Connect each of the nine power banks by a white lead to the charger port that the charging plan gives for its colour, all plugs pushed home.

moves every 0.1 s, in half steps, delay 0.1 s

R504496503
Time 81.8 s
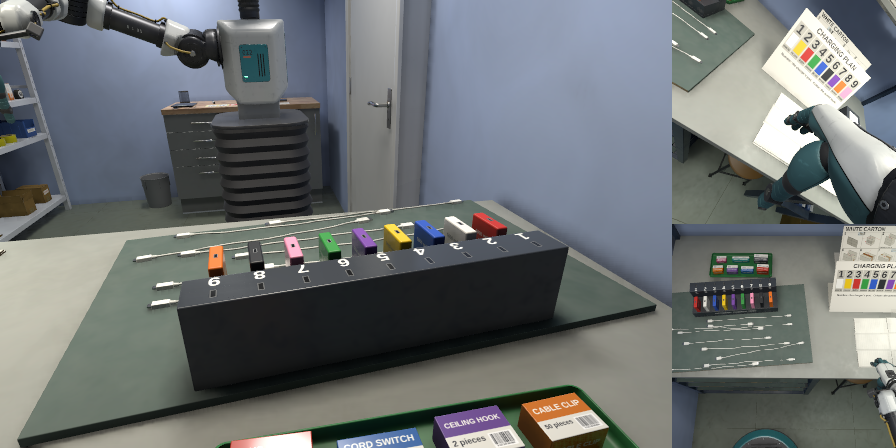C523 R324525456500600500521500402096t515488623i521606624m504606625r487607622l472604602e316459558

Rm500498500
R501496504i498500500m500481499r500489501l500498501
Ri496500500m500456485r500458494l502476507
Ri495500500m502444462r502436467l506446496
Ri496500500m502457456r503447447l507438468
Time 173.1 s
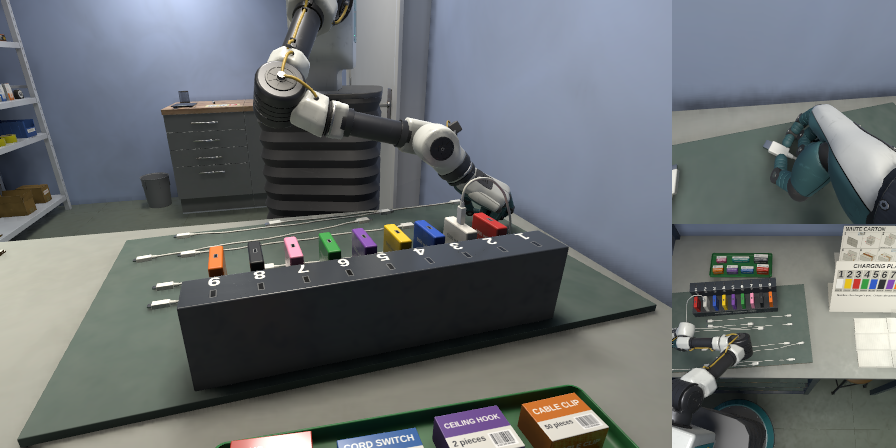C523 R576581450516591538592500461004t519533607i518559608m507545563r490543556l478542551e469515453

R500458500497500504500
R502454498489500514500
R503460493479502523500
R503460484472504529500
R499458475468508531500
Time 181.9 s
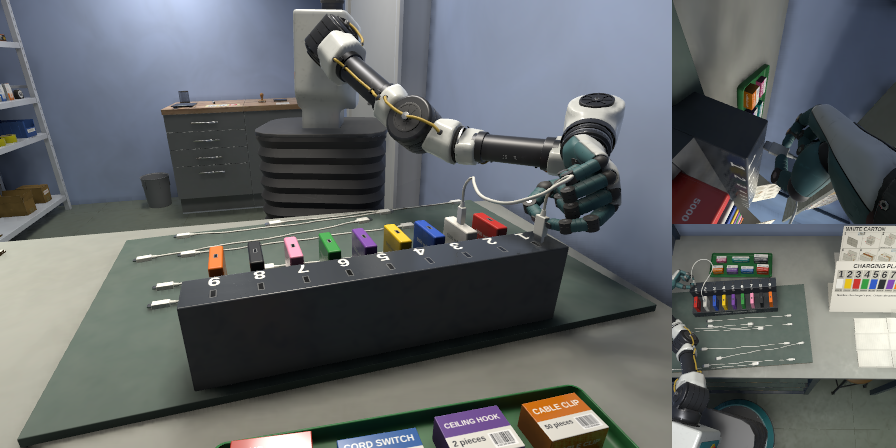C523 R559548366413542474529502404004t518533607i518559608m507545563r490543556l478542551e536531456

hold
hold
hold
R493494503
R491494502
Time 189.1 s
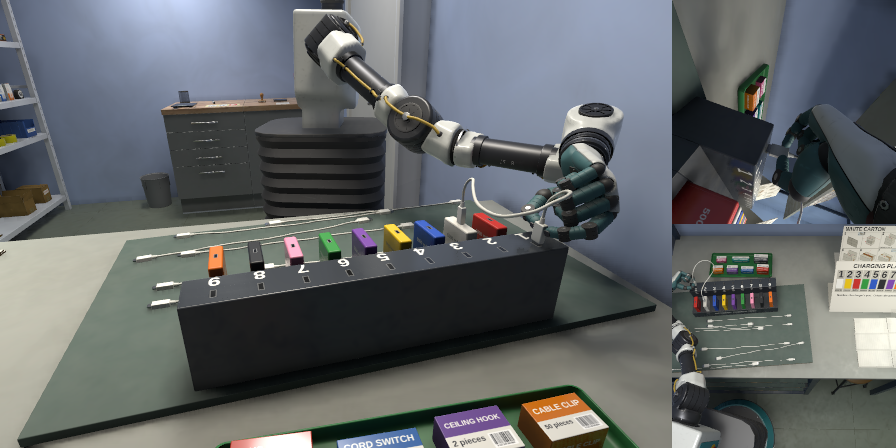C523 R559551366413542474528499404006t516531607i518560609m507545563r490543556l478542551e537532457

Rt500494500i499508499m500499505r500500503l501498502
Rt501498499i499504499m500499506r500499504l500499503
Rt501501499m500500506r500498507l500499504
Rt501502499m499500506r500499504l500499503
Ri500499500m499500506r500501504l501498504
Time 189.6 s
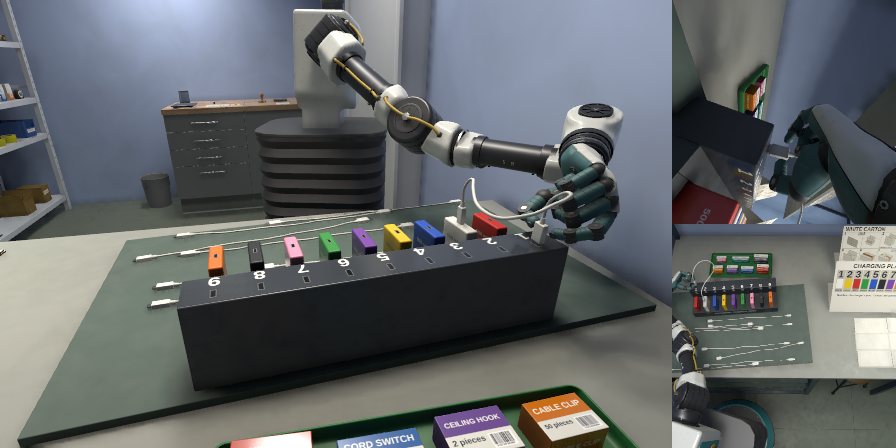C523 R559551366413542474528499404012t517528607i517566608m507544569r490541562l478540555e537532457

R497496504r500500502
Rm500500502r500500502l501499504
Rm500500501l501500502
Rr500499501
R497488504r500499501
R497472504l500500501
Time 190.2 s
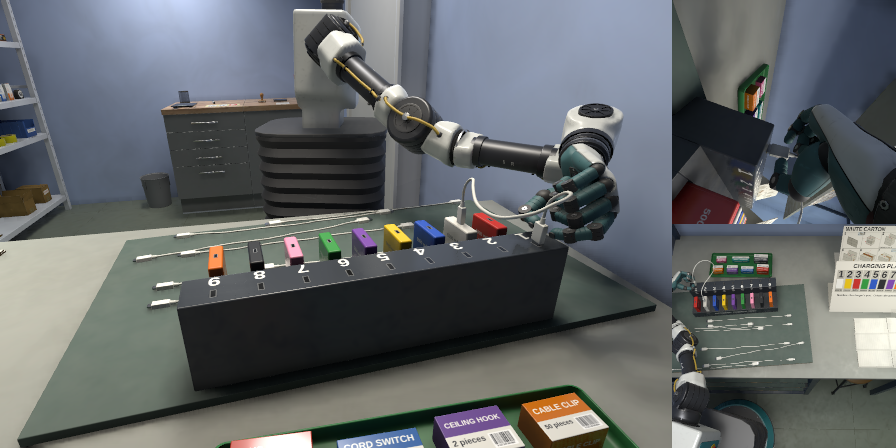C523 R559551366413542474528499404011t517528606i517566608m506543574r490541565l479539559e537532457

R493468503r500500501
R489478504
R487492506
hold
R495496503
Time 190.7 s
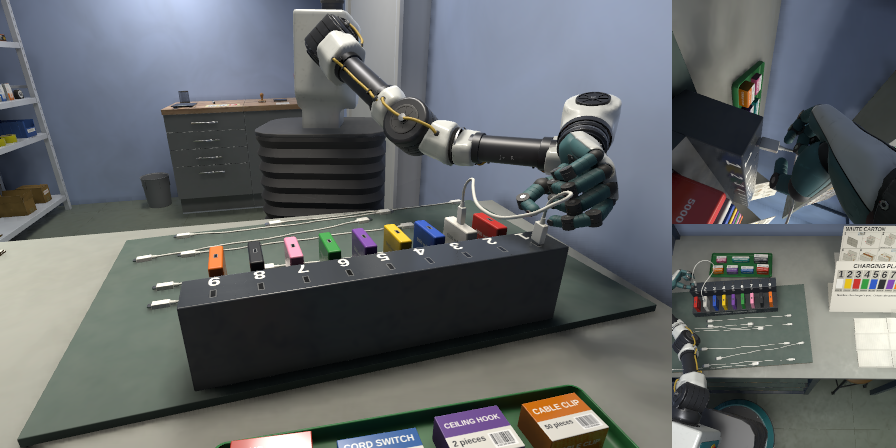C523 R557547366413542474528499404011t517528606i517566608m506543574r490541566l479539560e534532456

hold
hold
Rt500505500i501494500
R498494502
hold
Ri500494499
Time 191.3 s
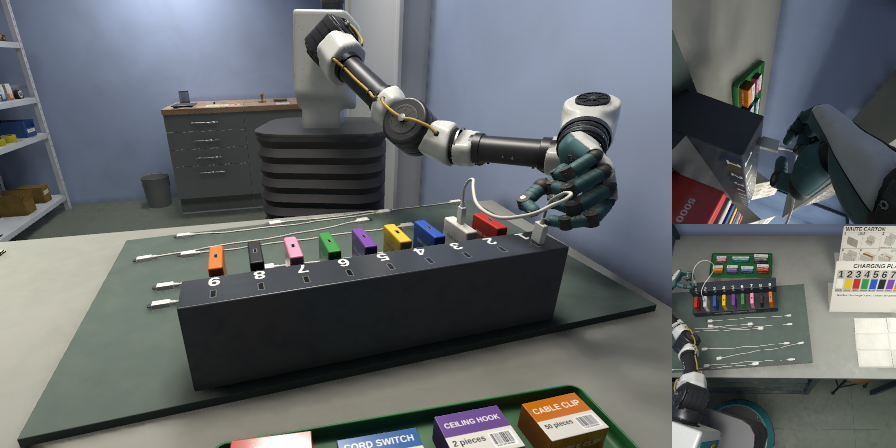C523 R558547366413542474528499404005t517532606i518561608m506544574r490541566l479539560e535532456

Rt500501500i500494500
Rt500501500
Rt500503500i501495500
Rt500503500i501494499
Rt500504500i500499499
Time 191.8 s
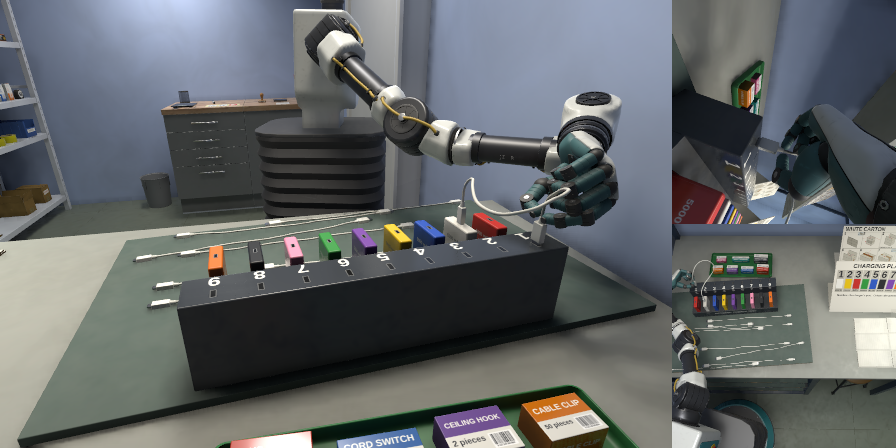C523 R558547366413542474528499404000t517535607i519555609m506543574r490541566l479539560e535532456

R497498504t500503500
R497502504t500499499i500499499
R497508504t501501498i501495498m500500499r500500499l500500499
R497512504t501504497i501492497m500500497r500500497l501500497
R497512504t501506497i502492496
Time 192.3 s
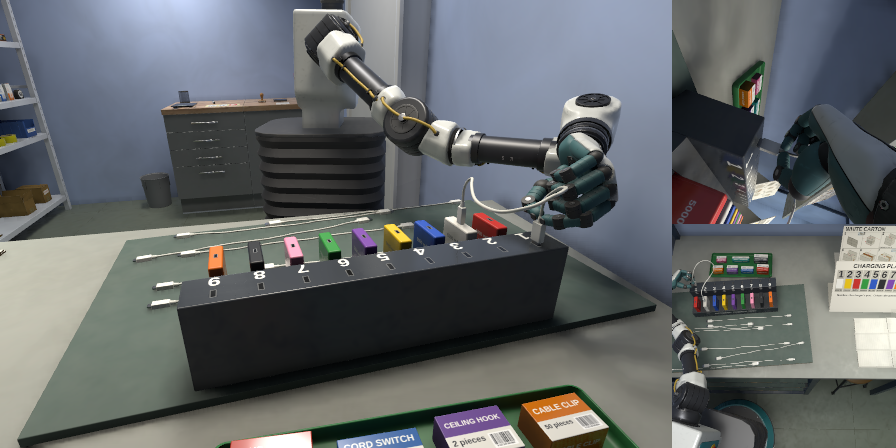C523 R557547366413541473528498404000t517536606i519553608m506544574r490541566l479539559e535532456

R497516504m500500497r500500497
R499518504t501504498i501494497m500500497r500500497l501500497
R499516504t500505498m500500497
R499518506502498500500t500506497i500493496m500500497r500500497
R499518506m500500497r500500497l500500498
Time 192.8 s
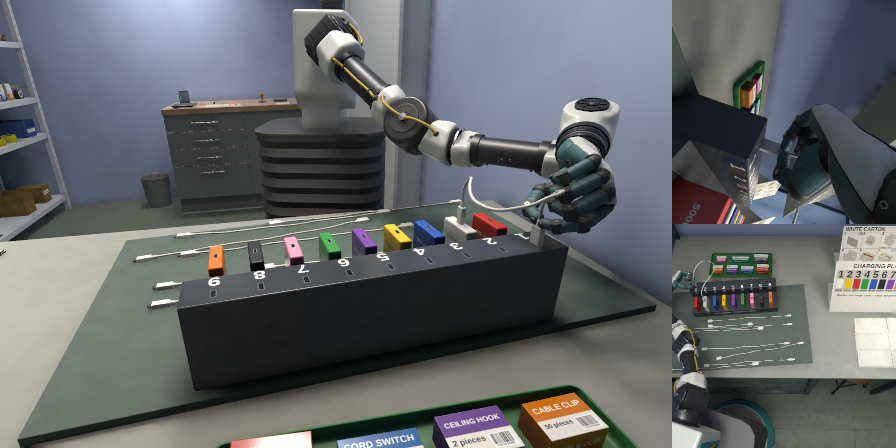C523 R557549366413542473528497404000t517537605i519552607m506544569r490540561l479539555e535532456

R499520504
R499522504m500500497r500501497l500501498
hold
hold
Rm500501498r499501499l500501499
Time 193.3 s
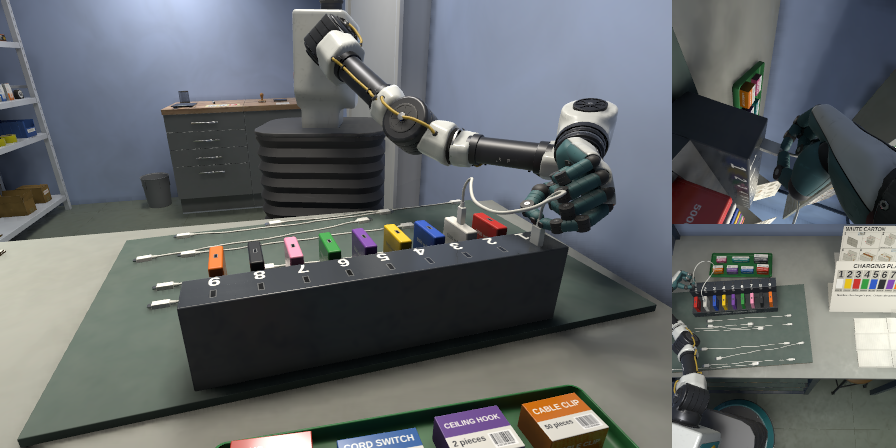C523 R557549366413542472529497404000t517537605i520552607m506544564r490541557l479540552e535532456

hold
R500500500500500500500
R499504504502500500500r500501499l500501499
R499502504504500503500
R499498506
R499496506t501505498i501495497
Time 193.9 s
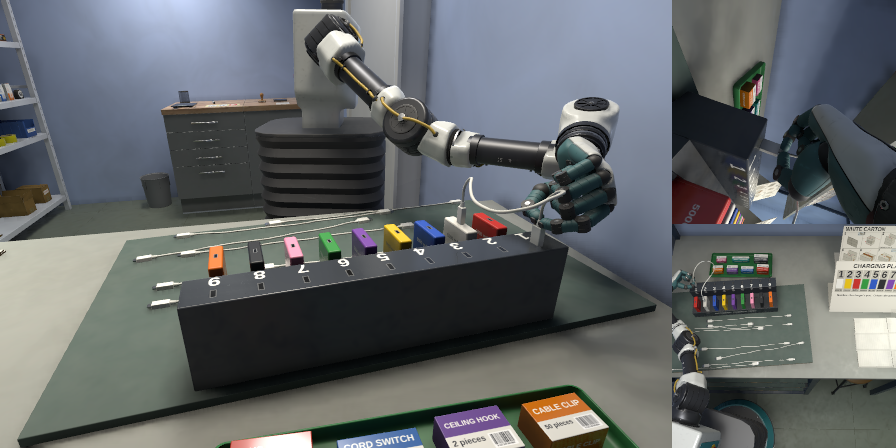C523 R557549366413542473529498404000t518537605i520552607m506545563r490542556l478541551e535532456

Rt500499500i499503499m500499505r500498502l500500503
Rt500493501i499511500m500500506r500498507l501498507
Rt500491501i498514500m500498508r500498509l500499505
R497494504t500490502i498514501m500499507l500499503
Rt499493501i498506501m500500505r500501503l500500502
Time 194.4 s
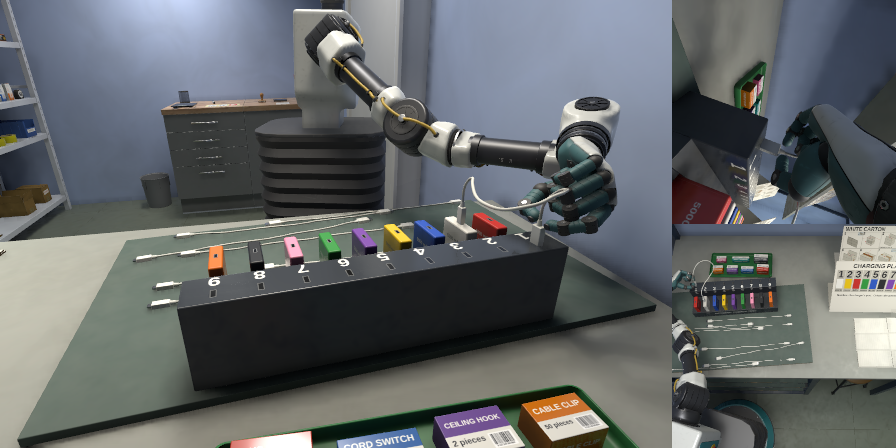C523 R558549366413542473529499404010t518529607i518565607m506543571r490540564l478540557e535533456

Rt500498500i499502500m500501503r500500502
Rr500500501
Rl500500501
Rt500501500
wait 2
R505484505i500499500l501499501
R513470508498500500500t500503499i501497499m500500499r500500499l501499500
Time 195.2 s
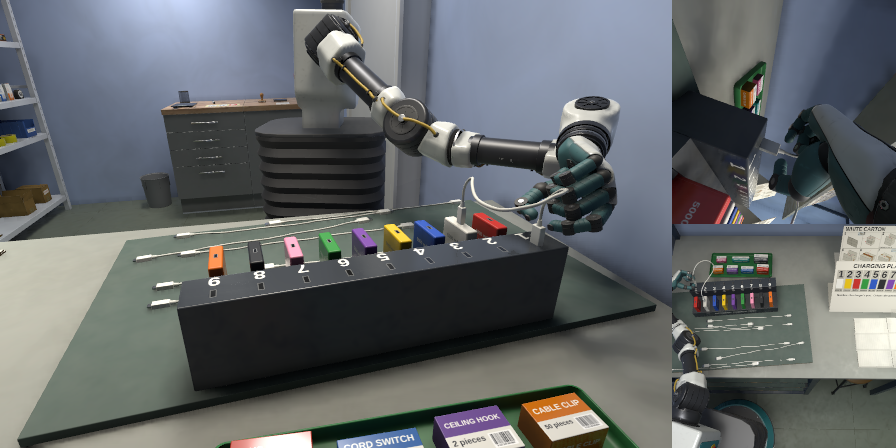C523 R558548366413541473529499404013t518527607i517567608m506544574r490540566l478540559e535532456

R522454512t500501500i500499500m500499500r500501500l501499501
R528444515498500498500t500503499i500497499m500500499r500500499l500500499
R532430516t499500500i500499500m500500501r500500501l500500501
R531420520498500500500t500503499i500497499m500500499r500500499l500500499
R525408527496500501500t500501501i500499501m500500501r500500501l500500501
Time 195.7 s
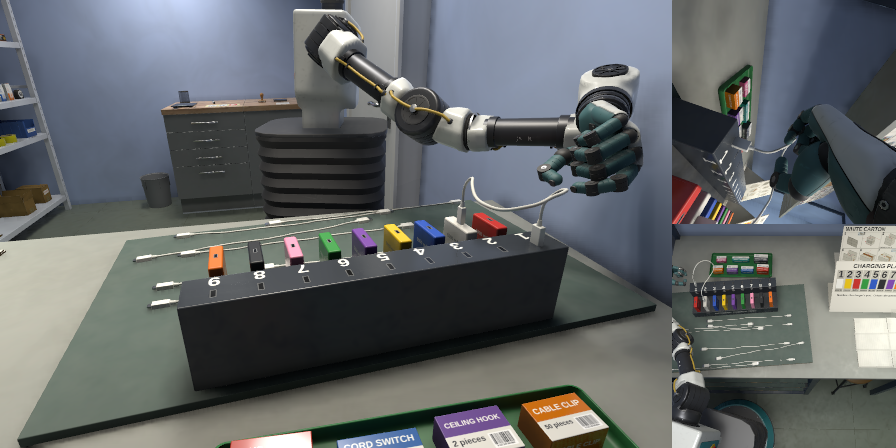C523 R566533369413542473529497404009t517530606i518564607m506543574r490540566l479539559e542526457

R519400540494498501500t500501500i500498500m500501500r500500499l501500500
R509404561490496498500t500499501i500501501m500500501r500500501l500500501
R499420579486494497500t500499500i500500501
R488448595484492497500i500500501
R482474605484490497500i500499500
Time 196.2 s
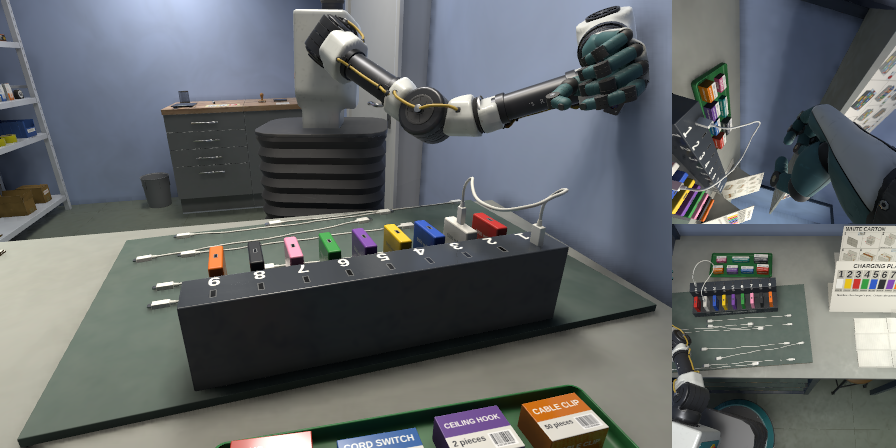C523 R568513384416540465533488406009t517530607i518564608m506543574r490540566l478539560e541530459

R479496612483486495500t500501500
R480510616483484493500
R481530612484480487500
R481546602488480479500
R485568581496480469500
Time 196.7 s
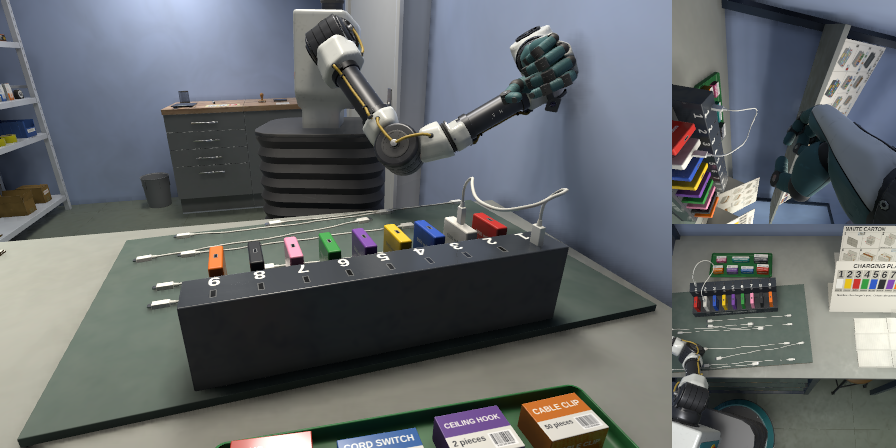C523 R564518411427542447545471416008t517531607i518563608m506543574r490540566l478539560e527549467

R491586559504480458500
R499598540513484454500
R503598527519488455500
R504588521520492459500
R501574518521496465500
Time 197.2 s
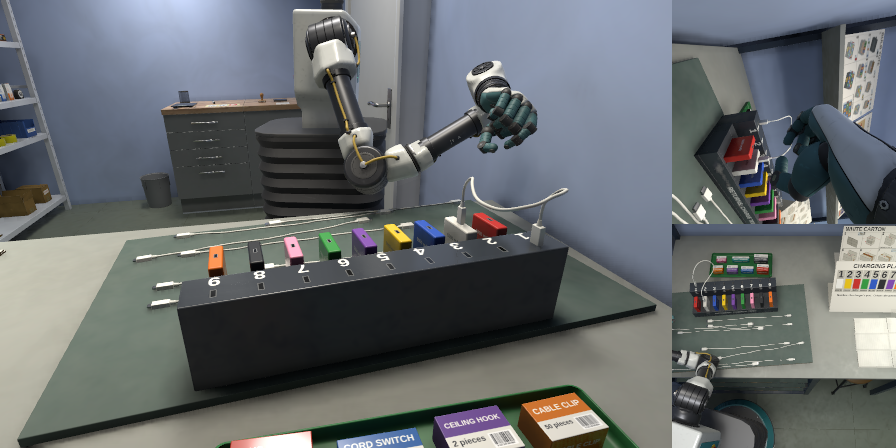C523 R565542420455570444543462418008t517531607i518563608m506543574r490540566l478539560e510559472

R499556518517498473500
R499540516514500480500
R500520512508500489500
hold
hold
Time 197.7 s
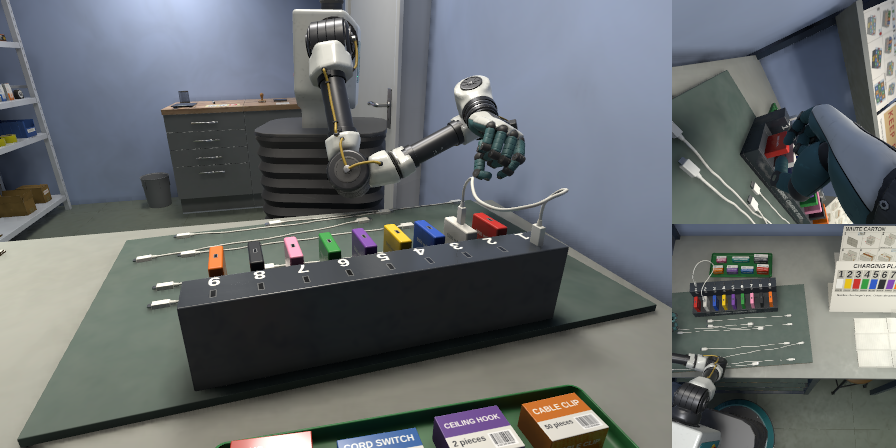C523 R565552423467581451538464415008t517531607i518563608m506543574r490540566l478539560e504561472

hold
hold
hold
R502498500
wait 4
R500498502e494494501
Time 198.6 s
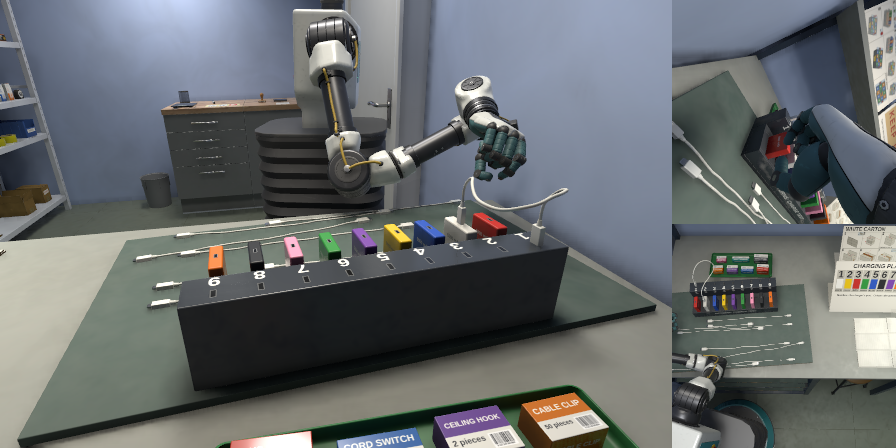C523 R566552423467581451538465415008t517531607i518563608m506543574r490540566l478539560e504561471

Re491488504
R500498502e488482508
Re486480510
Re483474513
Re483470515
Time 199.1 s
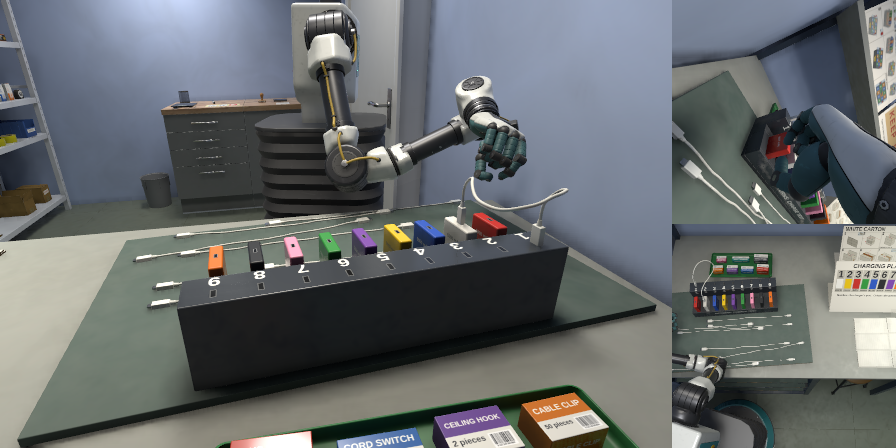C523 R566552423466581451538465415008t517531607i518563608m506543574r490540566l478539560e502557474

Re483466517
Re483464517
Re483462517
Re485462515
Re485464514
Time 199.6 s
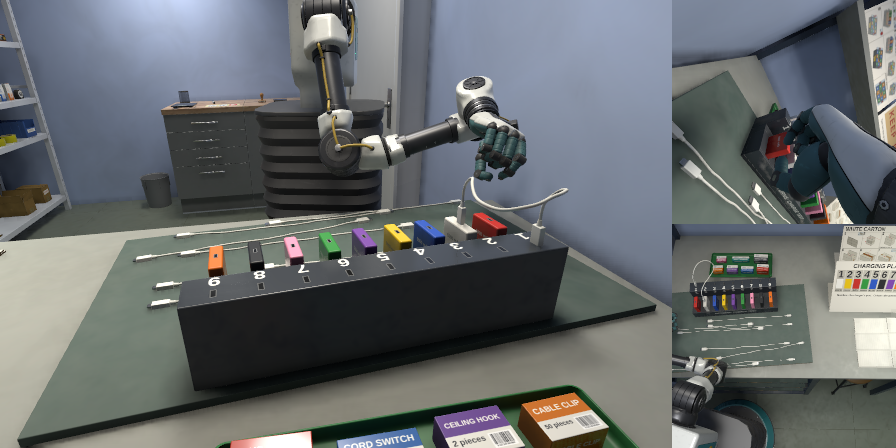C523 R566552423466581451538464415008t517531607i518563608m506543574r490540566l478539560e498548479

Re488466512
Re490470510
R500496502e493476507
Re493482505
hold
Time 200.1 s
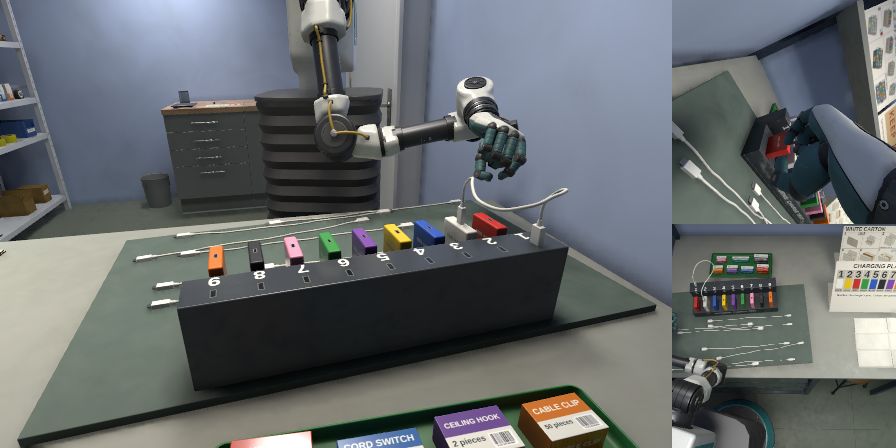C523 R566552423466581451538464415008t517531607i518563608m506543574r490540566l478539560e496541482

hold
hold
hold
hold
hold
hold
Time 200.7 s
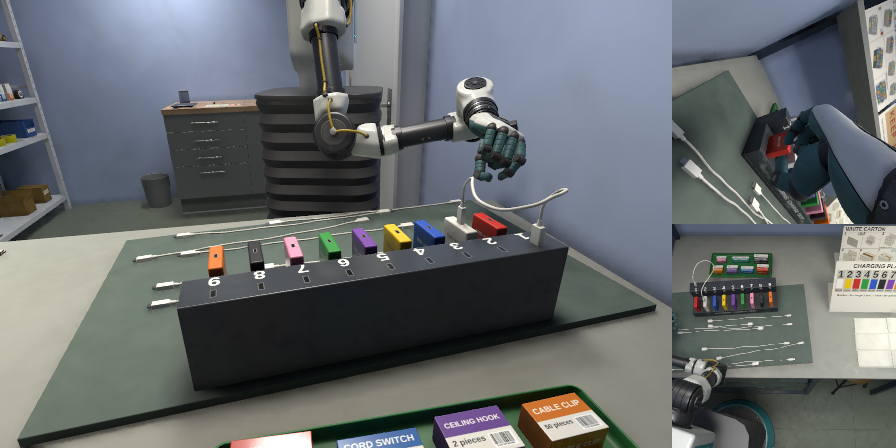C523 R566552423466581451538465415008t517531607i518563608m506543574r490540566l478539560e496541482

R502504502505500495500
R504514501512500488500
R506524499520502481500
R506528499524504478500
R507532503527506475500
R509534508531506473500
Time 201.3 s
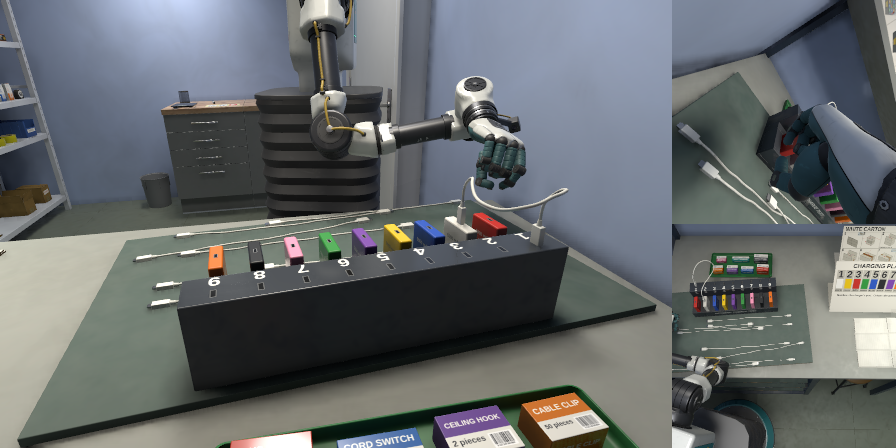C523 R567559423477591464533472410008t517531607i518563608m506543574r490540566l478539560e493539477

R508532512533508476500
R506530513533510478500
R505526517530510479500
R505520517526510482500
R503512515520508490500
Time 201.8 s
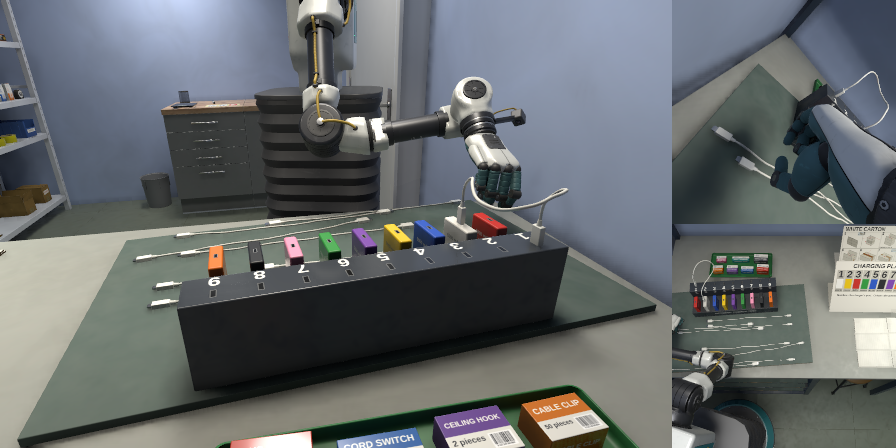C523 R570568427495599491522492403008t517531607i518563608m506543574r490540566l478539560e488535470

R502508511514506492500
R501502506507502495500
R501500504
hold
hold
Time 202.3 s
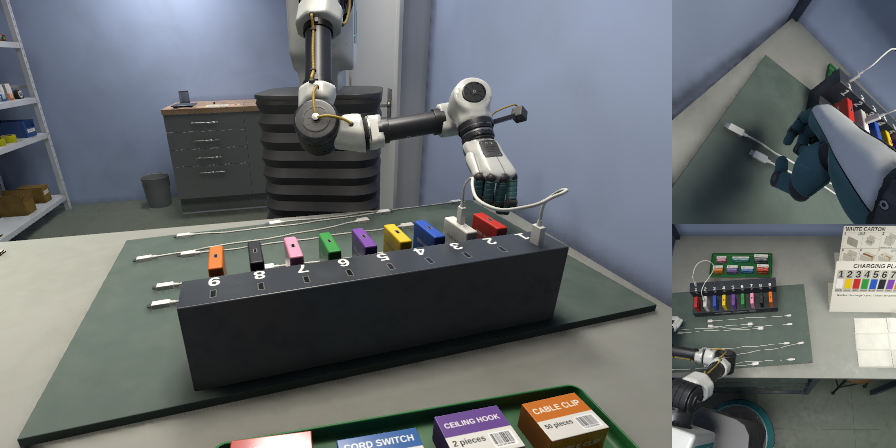C523 R570570429500600500518500402008t517531607i518563608m506543574r490540566l478539560e487534469

hold
R500502502501500494500
R500508500503500486500
R498514500504498478500
R498518500506498471500
R498522502508498467500
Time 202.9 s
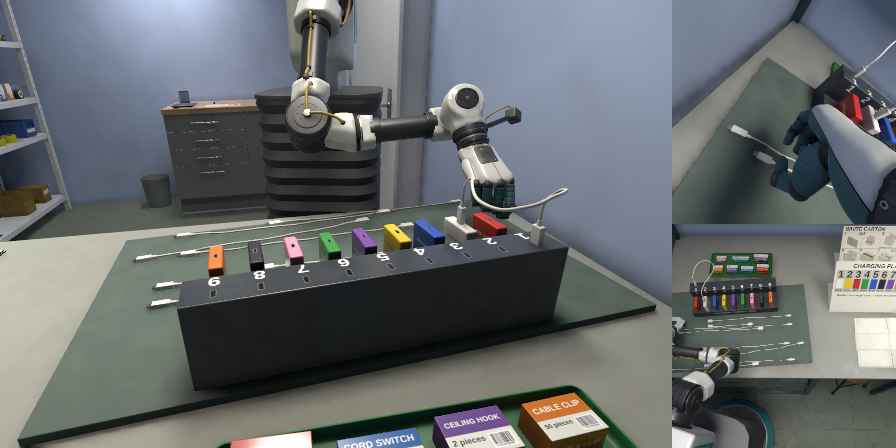C523 R571573428514599502519500402008t517531607i518563608m506543574r490540566l478539560e479530465

R500524502509498465500
R502526502507498465500
R500528502507498465500
R499528504507498471500
R500528502506498479500
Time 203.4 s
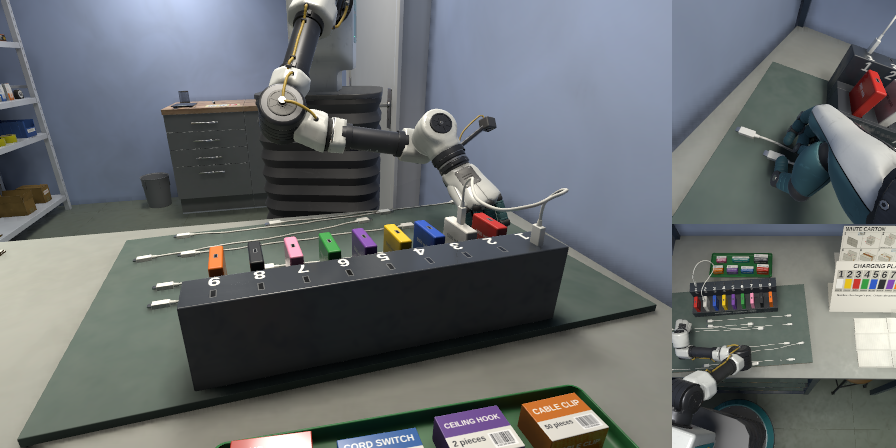C523 R571580429541591509520500402008t517531607i518563608m506543574r490540566l478539560e467525463

R502524502
R500518502
R502510502
R502506502
R502502502
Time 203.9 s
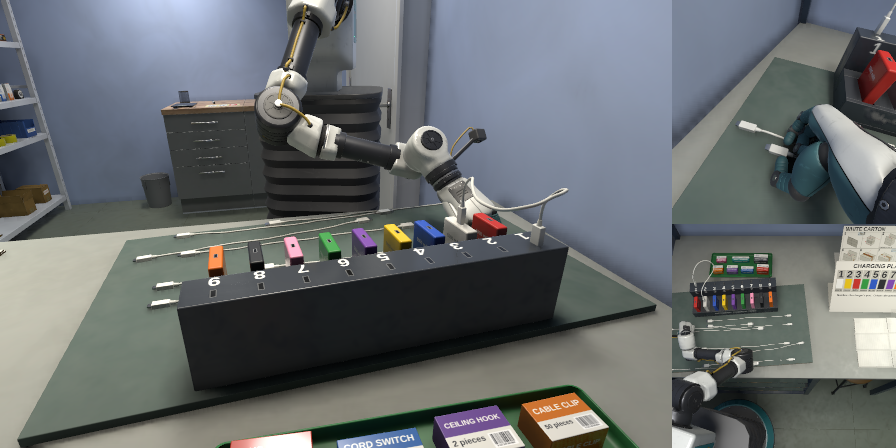C523 R572584429546588510521501402007t517531607i518563608m506543574r490540566l478539560e467527465

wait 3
R502500500i500501500
hold
hold
R502500502i499501501
hold
Ri499501501
hold
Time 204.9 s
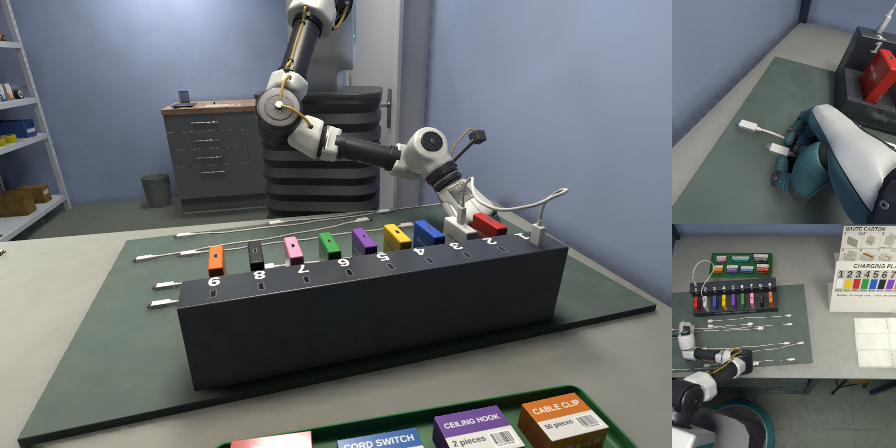C523 R572585429545588510521500402007t517531607i518563607m506543574r490540566l478539560e467527466

Rt500502499i500499500r500500499
R500498500t501505498i501496499m500500498r500500498l501500498
Rt500502499i500498500m500501500r500500499l500500499
R502496502t501505498i501495498m500500498r500500498l500501498
Rt500498501i500501501m500500501r500500501l500500501
hold
Rt500496502i499503502
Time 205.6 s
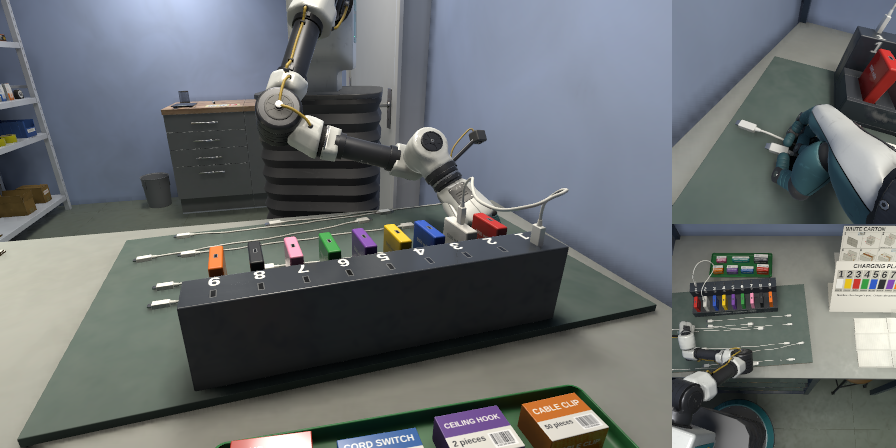C523 R571585429545589510521501402002t518534605i519560607m506543573r490540565l479539559e467527466

Rt500498501
Ri499502501
R502500500
R504500501
hold
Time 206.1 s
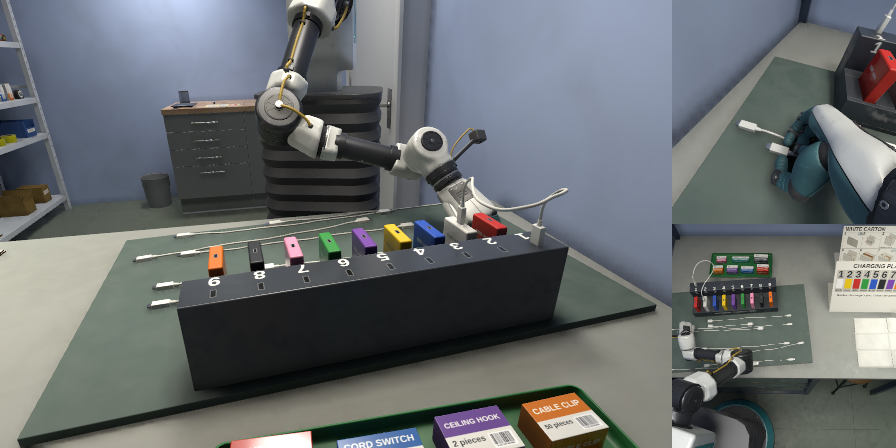C523 R572585429545588510521501402006t518532607i518562608m506543574r490540566l479539560e467527466

hold
hold
R502498500
hold
hold
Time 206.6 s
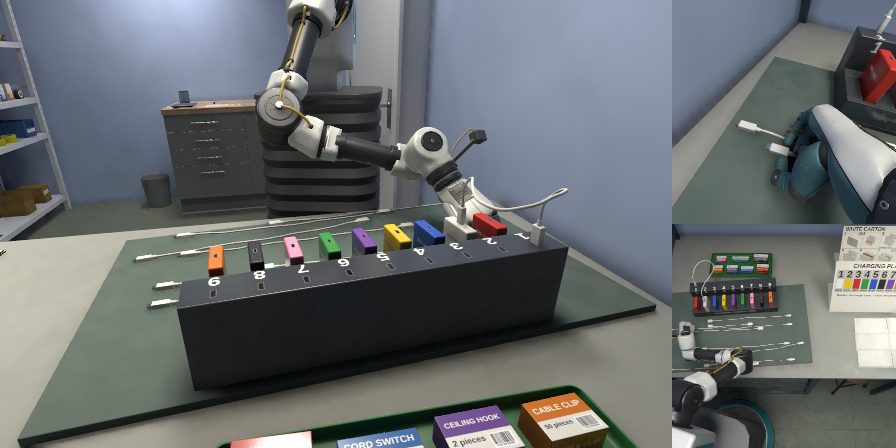C523 R572584429545588510521500402006t518532607i518562608m506543574r490540566l479539560e467527466

R502498502
hold
hold
hold
R502496502
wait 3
Rt500505500i501495500
Ri501494500
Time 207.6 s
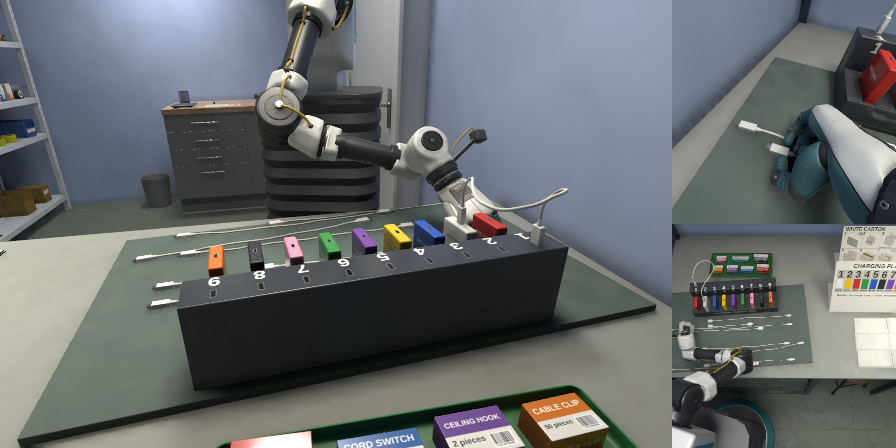C523 R572584429545589510521501402005t518532607i518562608m506543574r490540566l479539560e467527466

hold
Rt500501500
Rt500500498i500496497r500500499
Rt500504497i501493496m500500497r500500497l500500498
Rt501507496i502491495l501500497
